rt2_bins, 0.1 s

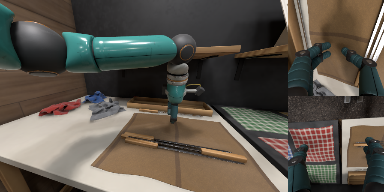R 354 -301 204, 0 0 -100, 1 100 0, 126, tips 0 -75 146, 12 74 147, -12 74 147. L 553 -10 66, 30 -1 -95, -95 0 -30, 24, tips 0 21 146, 12 -20 147, -12 -20 147. Base. Head 13 17. Camera 199 21 249, 93 22 -29, 23 -97 0

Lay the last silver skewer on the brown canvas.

0 128 128 128 128 128 128 0 128 128 128 128 128 128 128 128 128 138 137 128 128 124 128 206 128 128 128 128 128 128 128 128 128 128 128 128 128 128
